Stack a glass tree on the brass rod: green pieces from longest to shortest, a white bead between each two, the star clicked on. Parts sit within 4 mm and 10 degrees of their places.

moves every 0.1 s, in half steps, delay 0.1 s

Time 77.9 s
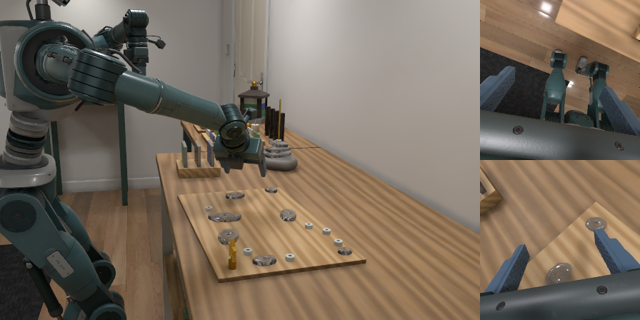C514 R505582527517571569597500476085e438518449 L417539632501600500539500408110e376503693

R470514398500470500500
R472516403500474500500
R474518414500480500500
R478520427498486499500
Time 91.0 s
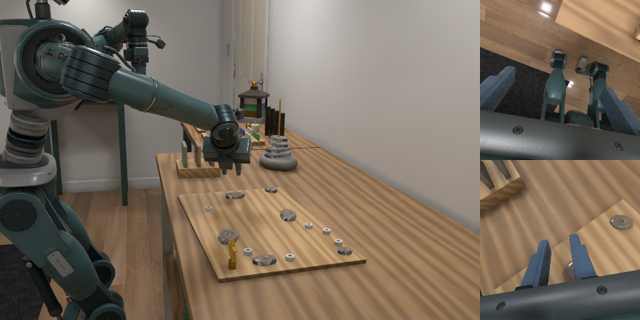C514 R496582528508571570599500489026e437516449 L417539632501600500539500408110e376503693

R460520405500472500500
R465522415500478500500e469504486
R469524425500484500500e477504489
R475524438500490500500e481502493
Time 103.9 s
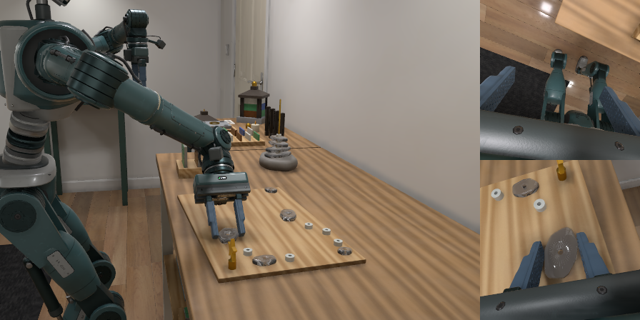C514 R497593457518571432403500475043e439519450 L417539632501600500539500408110e376503693

R516446526500490500500
R527448545500480500500
R536458566500470500500
R544462580500464500500e531492519
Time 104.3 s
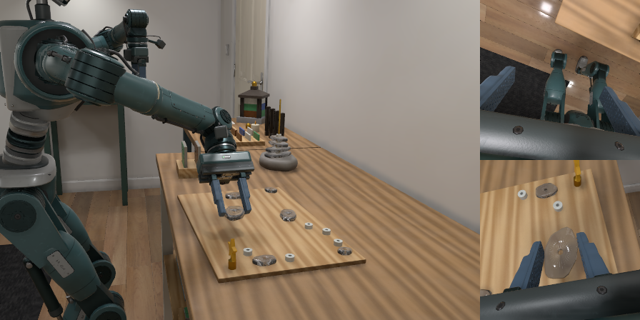C514 R501583464525571434406500465043e438518450 L417539632501600500539500408110e376503693

R547464588500462500500
R547462592500460500500
R544464591500460500500
R544462595500460500500
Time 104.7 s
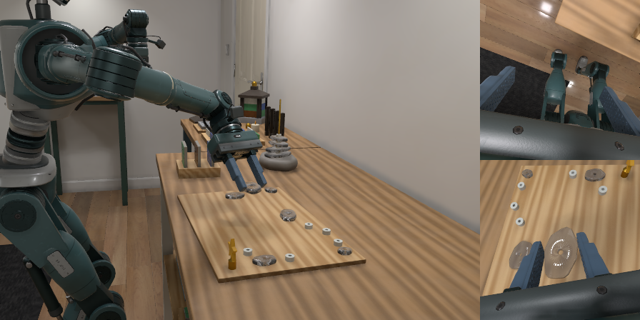C514 R511575483542571443420500440043e445516454 L417539632501600500539500408110e376503693

R541464596500462500500
R539462597501462498500e534486533 Le500502500
R534462598501460498500e532484534
R531462601500460500500e530484533
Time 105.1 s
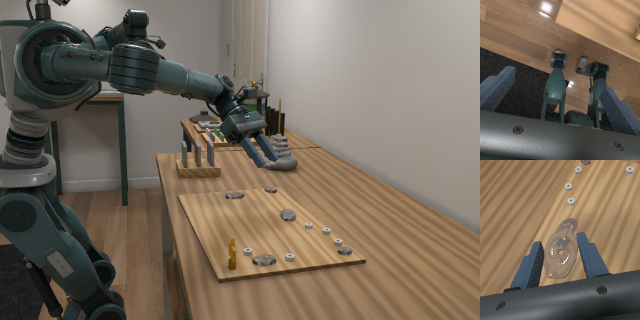C514 R520567504557570458440500420043e452515461 L417539632501600500539500408110e376503693

R530464602502460501500e530484538
R528464604502460501500
R523464604500462500500
R521462605500462500500
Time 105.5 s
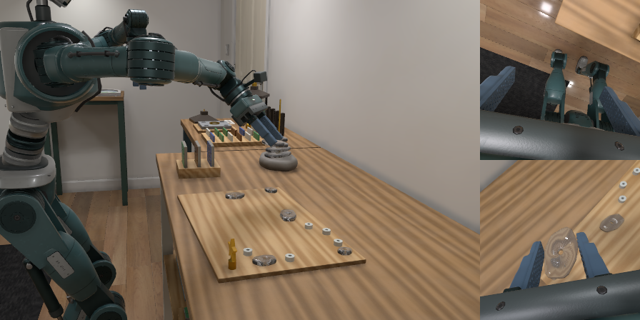C514 R526559526566571476467500406043e459511469 L417539632501600500539500408110e376504693

R518462606500462500500
R515462607501460498500
R513462608501460498500
R509462607502460501500e520480547
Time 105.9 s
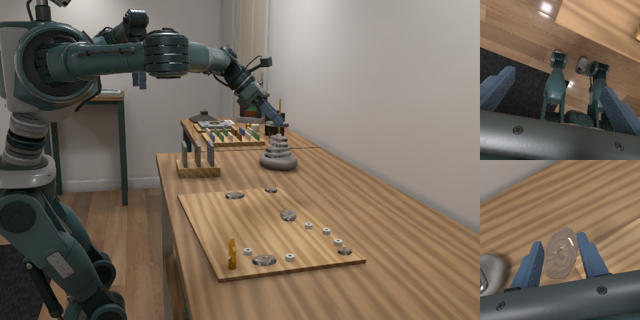C514 R529551549571571496495499400043e465509479 L417539632501600500539500408110e376504693

R507462608502460501500e519476550
R503464607500462500500
R502464608500462500500
R503468611500462500500
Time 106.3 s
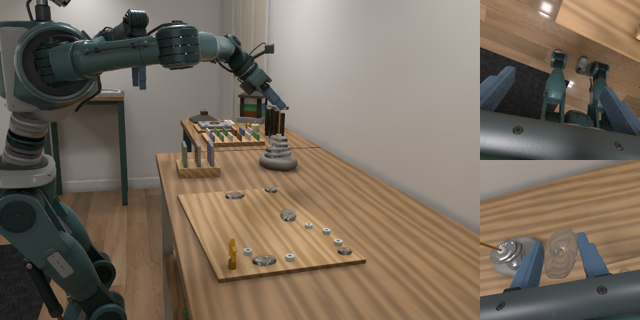C514 R530543572568571516524499403043e469504490 L417539632501600500539500408110e376504693

R507472613502462501500
R512482610503468499500
R518492606501472498500
R517504588500480500500
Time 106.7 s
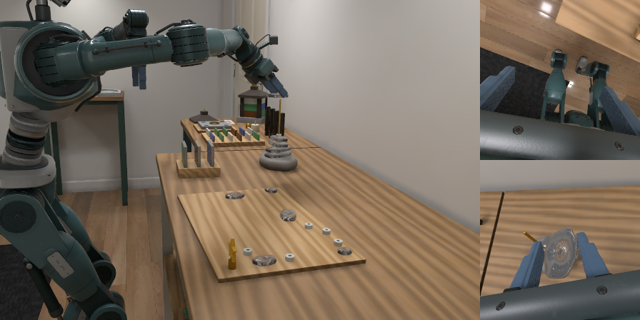C514 R533538596562571534548500412043e472503505 L417539632501600500539500408110e376504693

R515508566500488500500e502504559
R511510543501494498500e501504541
R507510526e499500525
R504508512e499502513
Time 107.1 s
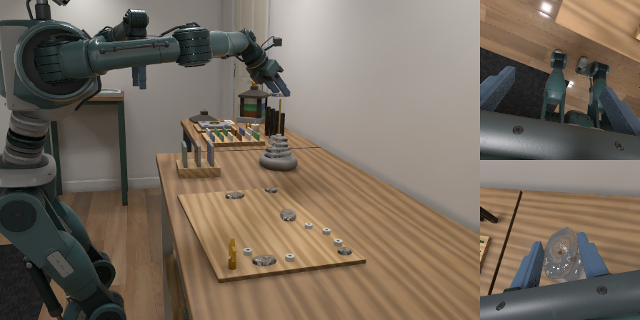C514 R536540609559571539555500417043e473505519 L417539632501600500539500408110e376503693

hold
hold
hold
R502504501
R501508503
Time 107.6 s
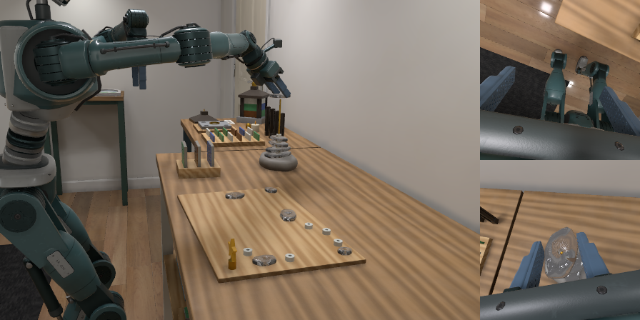C514 R536540610559571539555500417043e473505520 L417539632501600500539500408110e376503693

R501508503
R502510501
R500516500
R500526500
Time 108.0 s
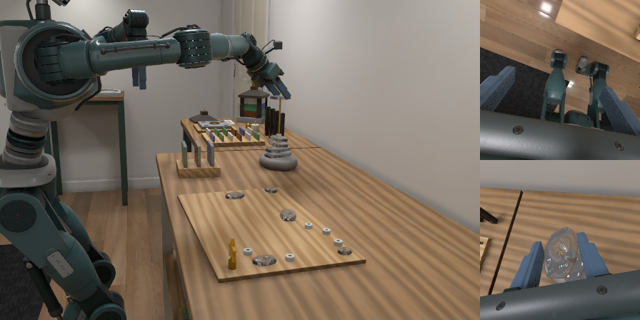C514 R536542610559571539555500416043e473506520 L417539632501600500539500408110e376503693

R500546500
R500566500
R500580500
R499582497
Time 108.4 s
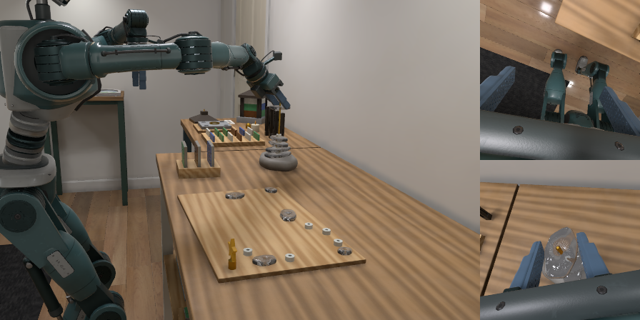C514 R536551610559571539555499416043e474510520 L417539632501600500539500408110e376503693

R498576499
R500560500502498501500
R500542500
R501524498500500500500
